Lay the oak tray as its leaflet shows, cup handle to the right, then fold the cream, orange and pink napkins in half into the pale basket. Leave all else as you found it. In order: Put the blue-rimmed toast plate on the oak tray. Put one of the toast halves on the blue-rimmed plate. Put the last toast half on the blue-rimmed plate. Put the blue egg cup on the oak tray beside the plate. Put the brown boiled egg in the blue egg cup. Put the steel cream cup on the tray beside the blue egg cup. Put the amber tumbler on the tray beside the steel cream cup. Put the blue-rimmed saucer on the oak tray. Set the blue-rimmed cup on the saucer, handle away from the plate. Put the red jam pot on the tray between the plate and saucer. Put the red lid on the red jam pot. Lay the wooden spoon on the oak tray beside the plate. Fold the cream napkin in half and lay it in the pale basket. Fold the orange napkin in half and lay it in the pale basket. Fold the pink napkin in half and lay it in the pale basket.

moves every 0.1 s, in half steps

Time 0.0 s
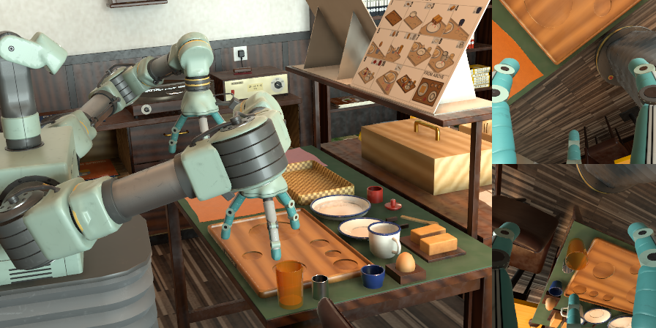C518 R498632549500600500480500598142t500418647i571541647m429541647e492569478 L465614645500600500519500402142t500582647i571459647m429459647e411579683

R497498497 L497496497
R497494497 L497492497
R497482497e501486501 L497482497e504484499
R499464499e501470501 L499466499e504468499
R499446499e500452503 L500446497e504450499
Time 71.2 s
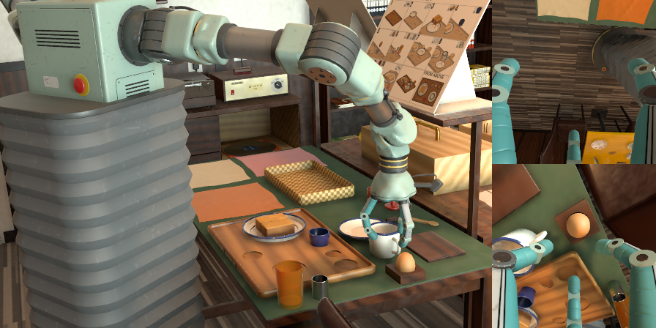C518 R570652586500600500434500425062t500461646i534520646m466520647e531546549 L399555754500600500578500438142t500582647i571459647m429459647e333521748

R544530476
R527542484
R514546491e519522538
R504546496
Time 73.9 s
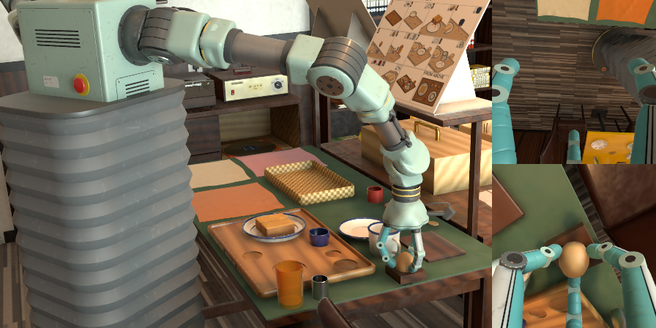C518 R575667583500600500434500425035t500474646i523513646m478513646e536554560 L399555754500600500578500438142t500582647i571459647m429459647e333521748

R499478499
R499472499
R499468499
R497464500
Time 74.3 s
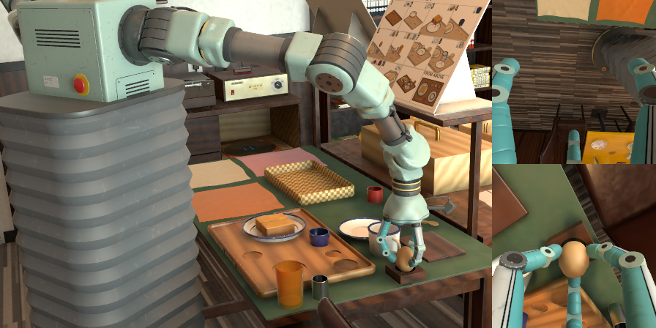C518 R575664583500600500434500425035t500474646i523513646m478513646e535552558 L399555754500600500578500438142t500582647i571459647m429459647e333521748

R497466500
R497468500
hold
hold
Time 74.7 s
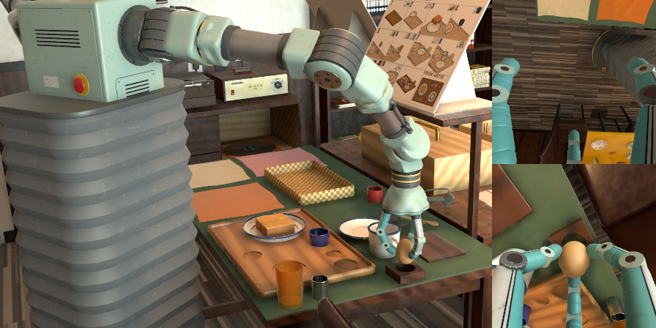C518 R575659583500600500434500425035t500474646i523513646m478513646e534550555 L399555754500600500578500438142t500582647i571459647m429459647e333521748

hold
hold
R494488500
R490480501
R484468504
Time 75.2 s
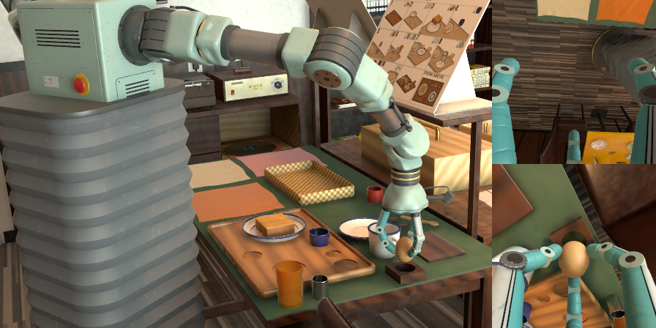C518 R574658583500600500434500425035t500474646i523513646m478513646e534549554 L399555754500600500578500438142t500582647i571459647m429459647e333521748

R476464507m504496498
R465464513
R453468519
R441478526
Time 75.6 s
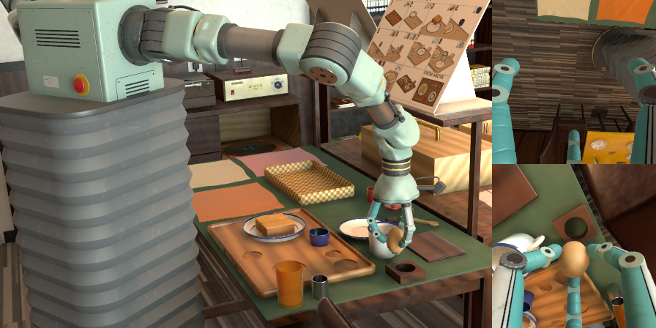C518 R569653585500600500434500425035t500474646i522513646m478512646e532546550 L399555754500600500578500438142t500582647i571459647m429459647e333521748

R431484530
R422490536
R418492540
R418494546
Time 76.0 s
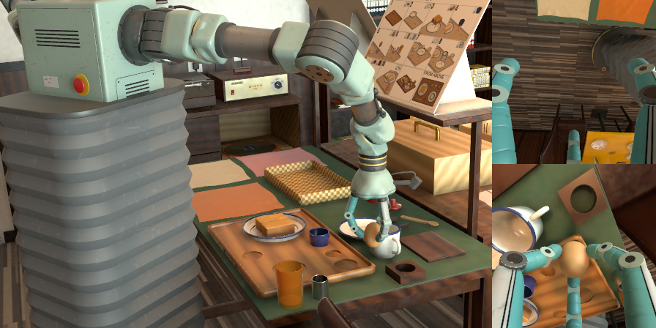C518 R557652591500600500434500425035t500474646i522513646m478512646e530545547 L399555754500600500578500438142t500582647i571459647m429459647e333521748

R421494551
R428494558
R434494567
R442494572
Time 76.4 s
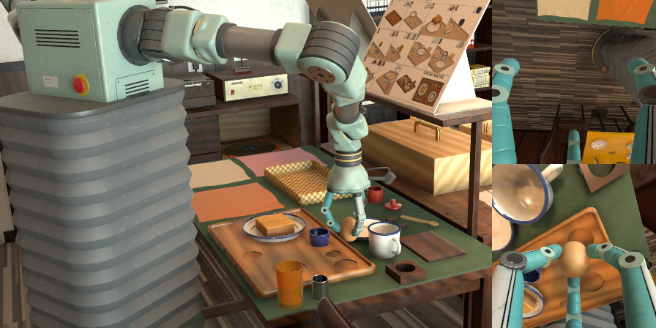C518 R547651599500600500434500425035t500474646i522513646m478512646e531546548 L399555754500600500578500438142t500582647i571459647m429459647e333521748

R450496577
R457496575e531516556
R464498574
R468496570
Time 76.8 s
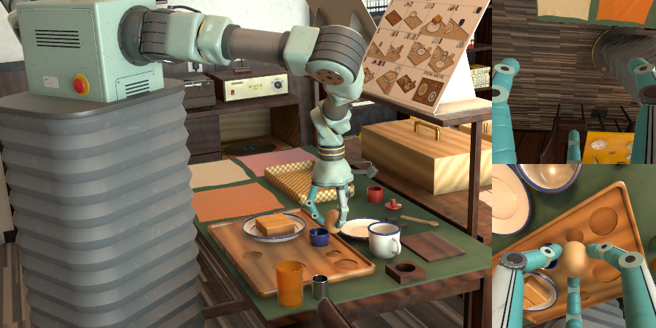C518 R540651611500600500434500425035t500474646i522513646m478512646e535548556 L399555754500600500578500438142t500582647i571459647m429459647e333521748

R469496565
R471498561
R475500557
R478508548
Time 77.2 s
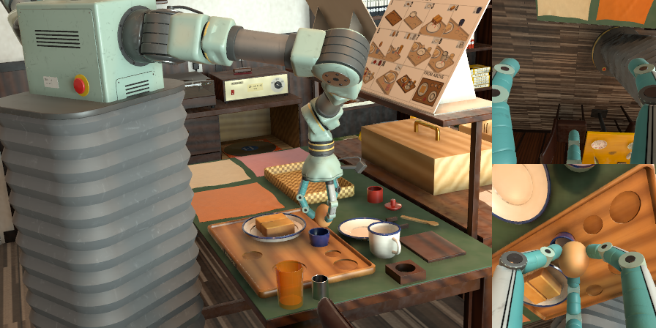C518 R535651623500600500434500425035t500474646i522513646m478512646e539551565 L399555754500600500578500438142t500582647i571459647m429459647e333521748

R482514538
R486524526
R492528514
R496528504
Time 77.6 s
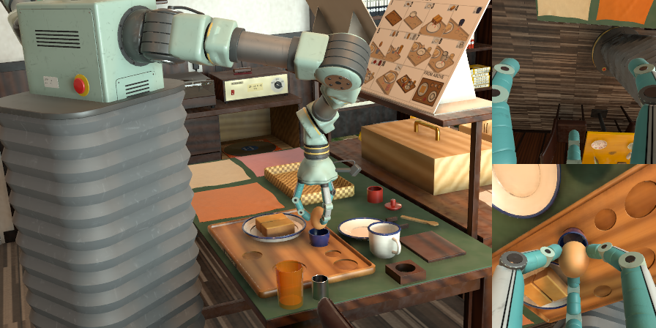C518 R533655627500600500434500425035t500474646i522513646m478512646e540554571 L399555754500600500578500438142t500582647i571459647m429459647e333521748

R499526501
R499520499
R499516499
hold
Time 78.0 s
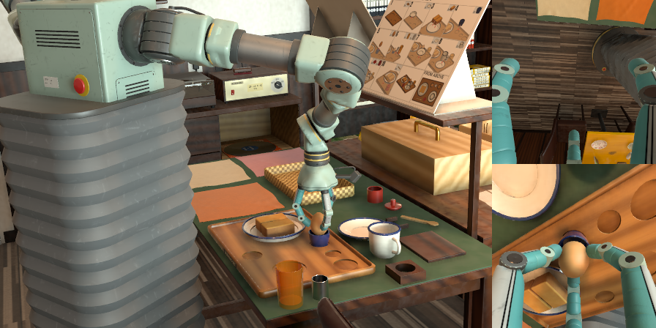C518 R533659627500600500434500425035t500474646i522513646m478512646e540556572 L399555754500600500578500438142t500582647i571459647m429459647e333521748

hold
hold
R499498499
Ri496496498m505497498
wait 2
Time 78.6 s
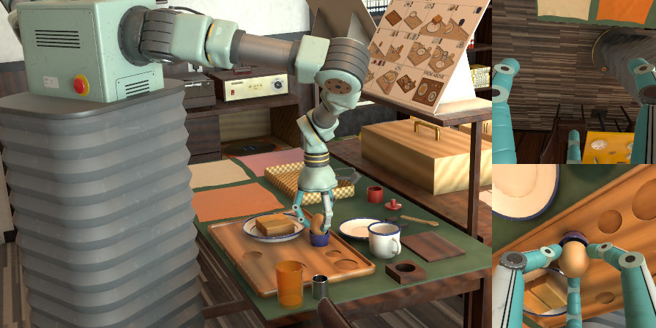C518 R533660627500600500434500425035t500474646i523513646m478512646e540556573 L399555754500600500578500438142t500582647i571459647m429459647e333521748

R499500499
R499504499
R499506499
R500508500
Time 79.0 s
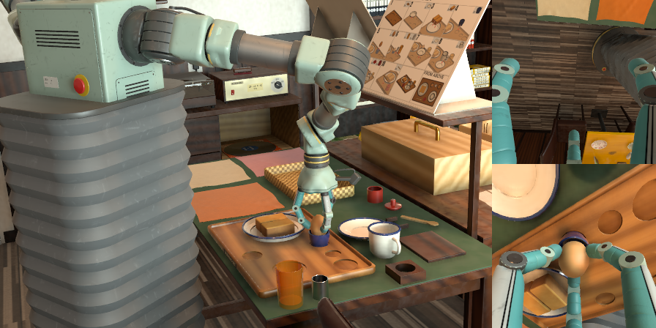C518 R533660627500600500434500425035t500474646i523513646m478512646e540557573 L399555754500600500578500438142t500582647i571459647m429459647e333521748

R500508500
R500508500
R497506500
R499504499
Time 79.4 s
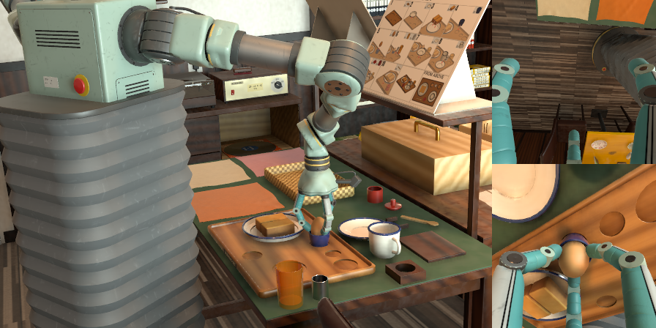C518 R533662627500600500434500425035t500474646i523513646m478512646e541557574 L399555754500600500578500438142t500582647i571459647m429459647e333521748

hold
R499500499
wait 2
Rt500503499i497498499m502498499
Rt500501500i499500500m500500501
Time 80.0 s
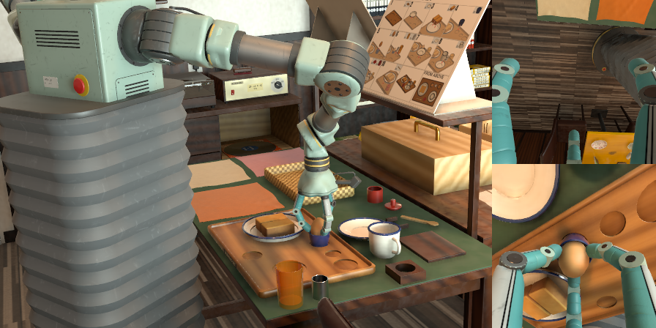C518 R533662627500600500434500425035t500474646i523513646m478512646e540558574 L399555754500600500578500438142t500582647i571459647m429459647e333521748

Rt500498500i501501500m499501500
Rt500497500i503502500m497502500
Rt500496500i504502500m496502500
Rt500495500i506503500m493504500
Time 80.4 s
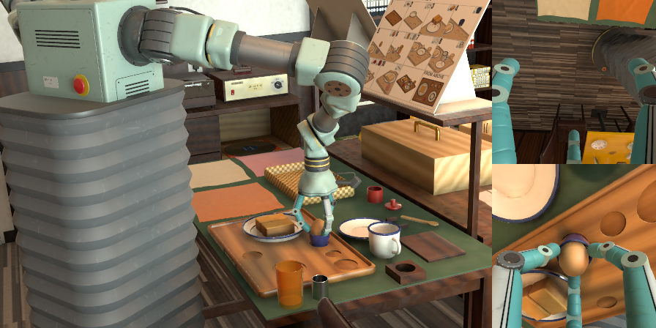C518 R533663627500600500434500425042t500470646i525514646m476514646e541558574 L399555754500600500578500438142t500582647i571459647m429459647e333521748

Rt500496500i505503501m492504501
Rt500497500m495503501
Rm498501500
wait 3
R499488499
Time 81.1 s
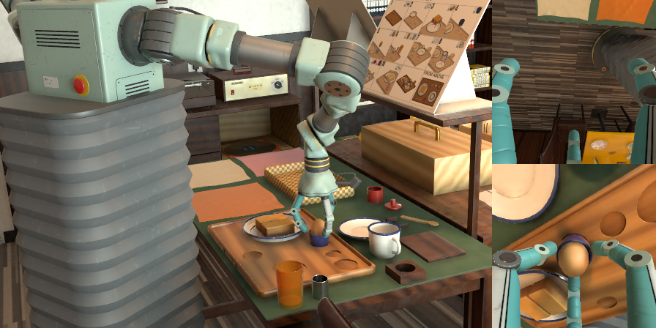C518 R533663627500600500434500425051t500466646i529517647m470517646e540558574 L399555754500600500578500438142t500582647i571459647m429459647e333521748

R499478499
R499462499
R497452497
R497444486500502500500
